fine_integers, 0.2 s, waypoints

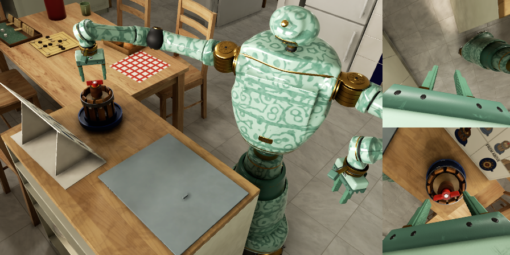R 288 -742 228, 0 0 -100, 62 -78 0, 78. L 382 300 149, 1 -1 -100, -81 -59 0, 40. Base. Camera 1224 116 1033, -69 -29 -66, -42 91 4
28809,-74163,22790,29614,10342,19,7811,38207,30050,14880,27945,-14268,208,3980,0,0,0

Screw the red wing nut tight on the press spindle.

28842,-74179,21944,29684,10148,12,7811,38210,30044,14878,27943,-14267,205,3979,6,3,2
